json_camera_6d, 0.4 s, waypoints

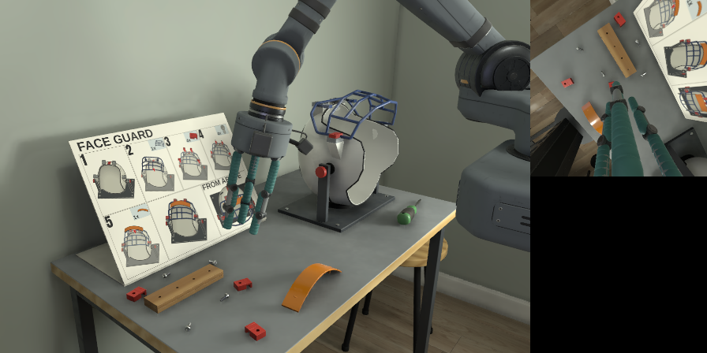R -43 83 827, -22 94 25, -85 -31 42, 40. Camera 472, 0 -95 -31
{"arm": {"position": [-0.043, 0.083, 0.827], "rotation": [-0.478, 0.120, -0.870, -0.850, -0.313, 0.424], "gripper": 0.040}}

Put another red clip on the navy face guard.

{"arm": {"position": [-0.050, 0.145, 0.838], "rotation": [-0.499, 0.074, -0.863, -0.843, -0.271, 0.464], "gripper": 0.040}}
